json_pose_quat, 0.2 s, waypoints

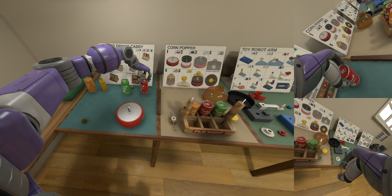R 448 -319 266, 0 0 -100, 98 -17 0, 22, tips 15 28 125, 23 65 125, 6 65 125, -10 40 66. L 654 328 103, 0 1 -100, -88 48 0, 47, tips 15 -15 124, 24 -77 126, 6 -77 126, -10 -40 64. Base. Head 29 44. Camera 174 40 481, 63 35 -69, 49 -87 0
{"right": {"position": [0.448, -0.319, 0.266], "rotation": [0.002, 0.766, 0.642, 0.001], "gripper": 0.022, "thumb": [0.015, 0.028, 0.125], "index": [0.023, 0.065, 0.125], "middle": [0.006, 0.065, 0.125], "ring": [-0.010, 0.040, 0.066]}, "left": {"position": [0.654, 0.328, 0.103], "rotation": [0.000, -0.511, 0.859, 0.003], "gripper": 0.047, "thumb": [0.015, -0.015, 0.124], "index": [0.024, -0.077, 0.126], "middle": [0.006, -0.077, 0.126], "ring": [-0.010, -0.040, 0.064]}, "base": [0.000, 0.000, 0.000], "head": [0.507, 0.766]}

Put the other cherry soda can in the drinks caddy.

{"right": {"thumb": [0.015, 0.028, 0.124], "index": [0.023, 0.066, 0.126]}, "left": {"position": [0.654, 0.328, 0.123], "rotation": [0.000, -0.514, 0.858, 0.000], "gripper": 0.032, "thumb": [0.016, -0.033, 0.121], "index": [0.023, -0.066, 0.124], "middle": [0.006, -0.066, 0.123], "ring": [-0.010, -0.040, 0.061]}, "base": [0.001, 0.000, 0.000], "head": [0.504, 0.766]}
